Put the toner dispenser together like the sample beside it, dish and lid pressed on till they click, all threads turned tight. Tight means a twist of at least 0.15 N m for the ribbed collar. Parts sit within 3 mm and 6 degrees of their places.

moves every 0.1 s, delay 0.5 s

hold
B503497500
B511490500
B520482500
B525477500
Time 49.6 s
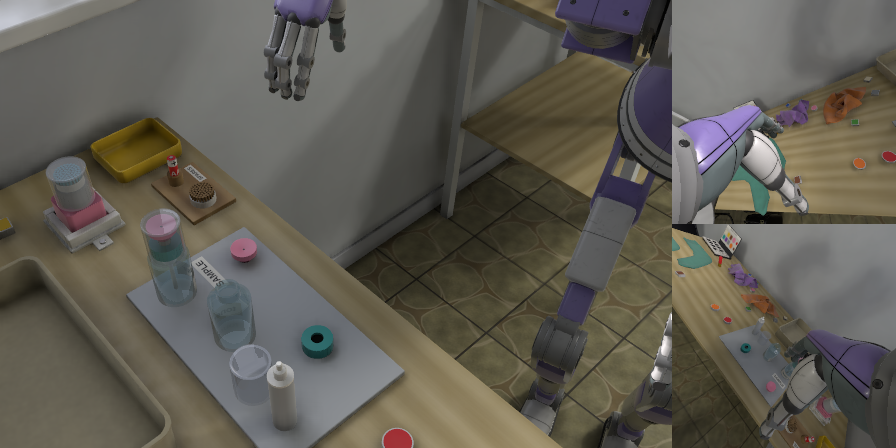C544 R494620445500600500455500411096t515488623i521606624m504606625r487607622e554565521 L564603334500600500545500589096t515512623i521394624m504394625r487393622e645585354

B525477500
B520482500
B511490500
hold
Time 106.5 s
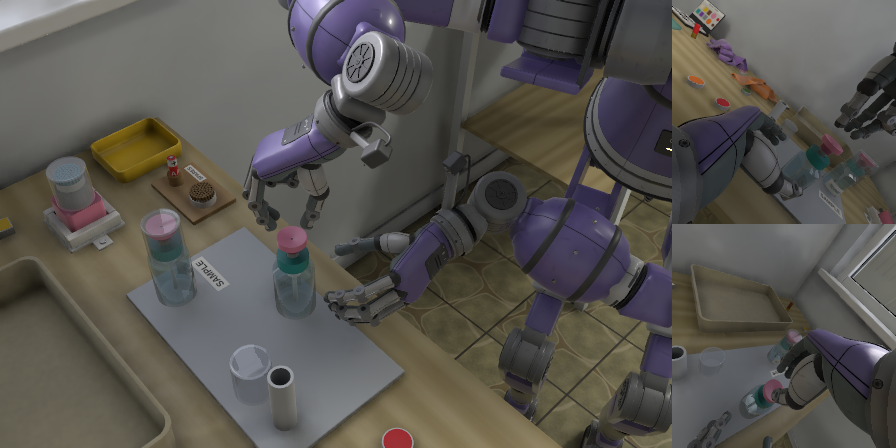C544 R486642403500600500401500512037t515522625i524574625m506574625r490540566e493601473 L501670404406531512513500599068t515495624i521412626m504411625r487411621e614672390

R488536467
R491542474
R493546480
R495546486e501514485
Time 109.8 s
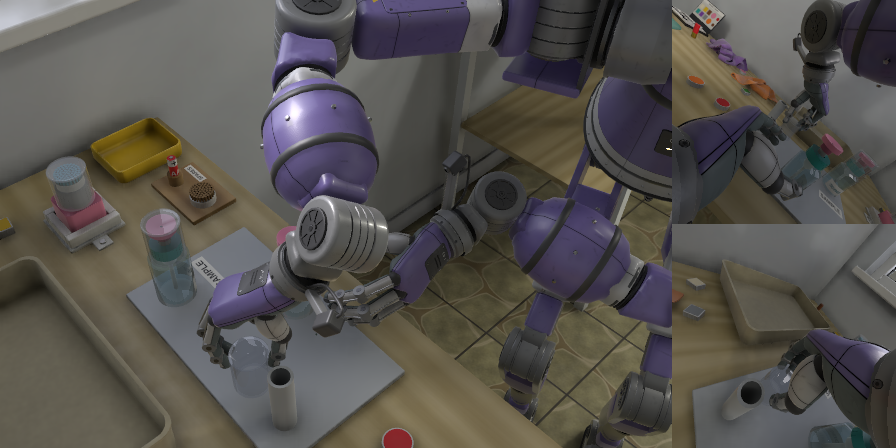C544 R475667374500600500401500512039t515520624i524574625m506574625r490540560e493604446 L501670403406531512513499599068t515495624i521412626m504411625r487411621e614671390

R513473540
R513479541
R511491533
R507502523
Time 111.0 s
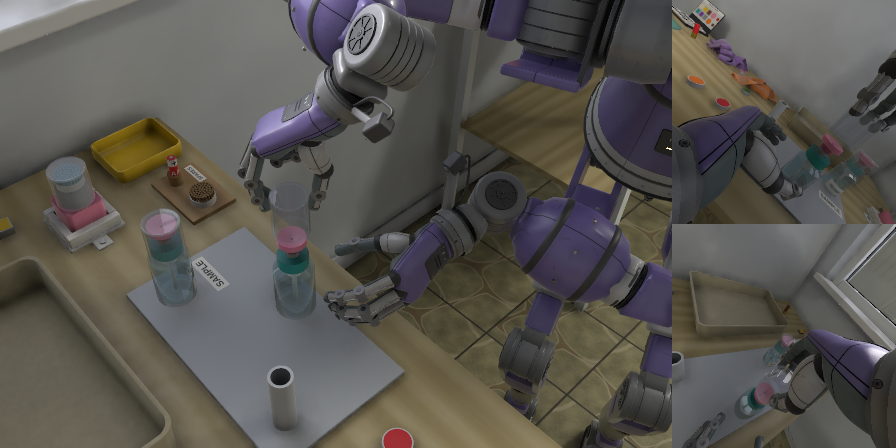C544 R486640406500600500401500512039t515520624i524574625m506574625r490542556e493602475 L501670403406531512513500599068t515495624i521412626m504411625r487411621e614671390

R500525500
R500522500
R500517500
R500515500
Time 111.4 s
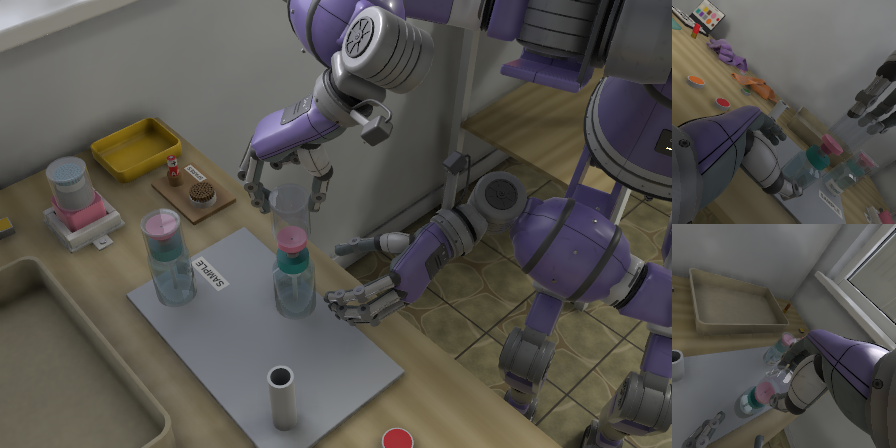C544 R486642406500600500401500512039t515520624i524574625m506574625r490542556e493603475 L501670403406531512513500599068t515495624i521412626m504411625r487411621e614671390

R499518500
R500508500
hold
hold
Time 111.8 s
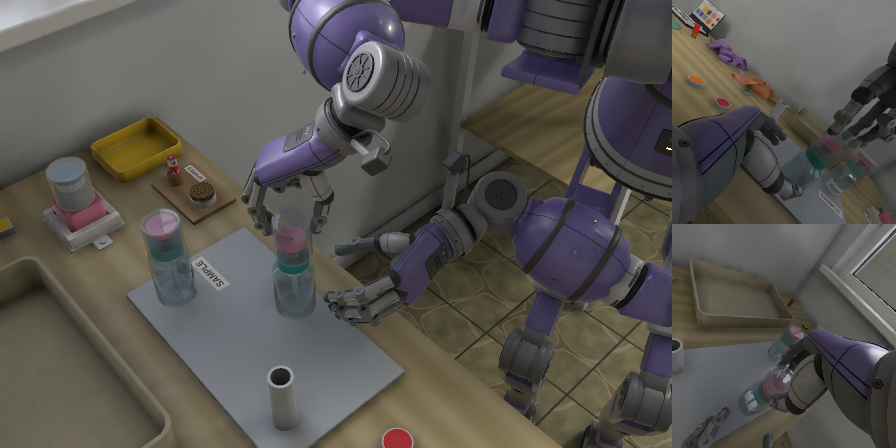C544 R486650405500600500401500512040t515519624i524574625m506574625r490542556e493605476 L501670404406531512513500599068t515495624i521412626m504411625r487411621e614671390

R500501500
hold
R500504500e500497500 Le500500499
R500507500
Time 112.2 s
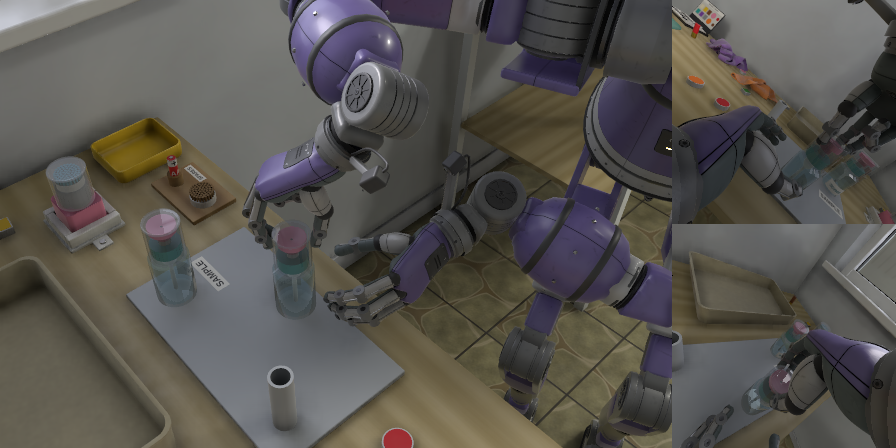C544 R486655406500600500401500512040t515519624i525574625m506574625r490542556e493606476 L501670404406531512513500599068t515495624i521412626m504411625r487411621e614671390

R500509500
R500511500
R500513500
R500514500
hold
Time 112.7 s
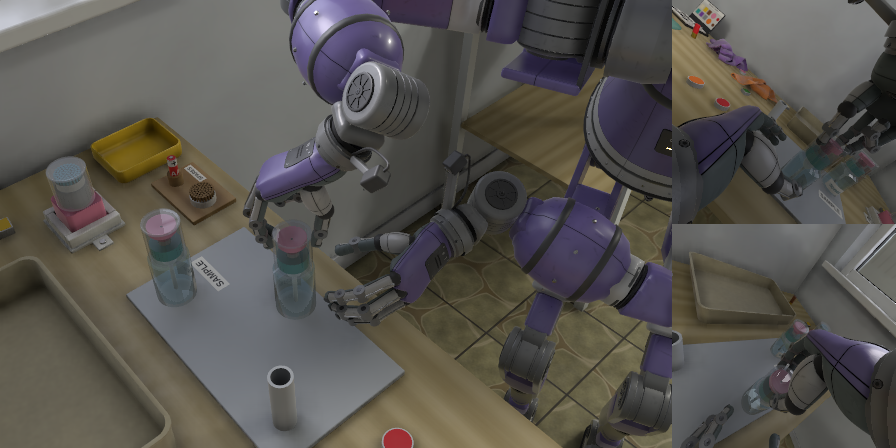C544 R486655406500600500401500512040t515519624i525574625m506574625r490542556e493605476 L501670404406531512513500599068t515495624i521412626m504411625r487411621e614671390

hold
R501507501t503531491i498485497m500485496r500501500 L506497498
R501501501t501511498i499495499m500495499 L513493497
R501500500t500499500i500501500m500501500r500499500 L516492497
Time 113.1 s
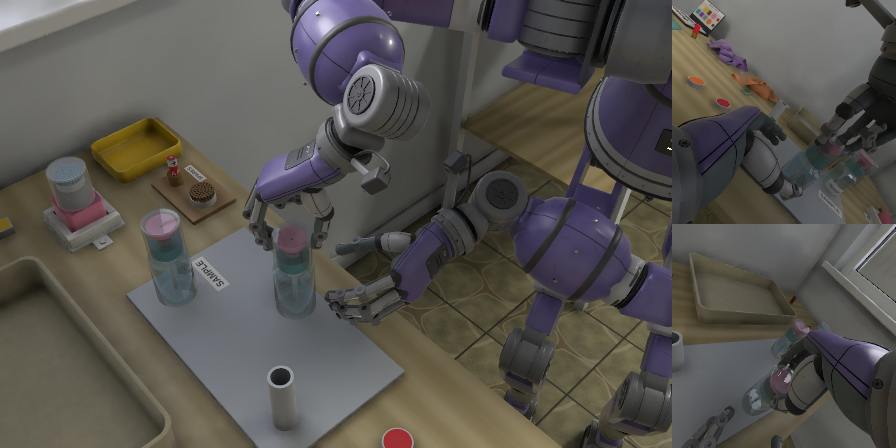C544 R486655405499600499401499512040t515519624i524574625m506574625r490542556e493605476 L501670404406531512513500599068t515495624i521412626m504411625r487411621e614671390

Rt500499500i500501500r500499500 L515493498e509502492
Rt500499500i500501500m500501500 L509495499
Rt500498500i500502500m500502500
Rt500494500i500505500m500505500r500500502
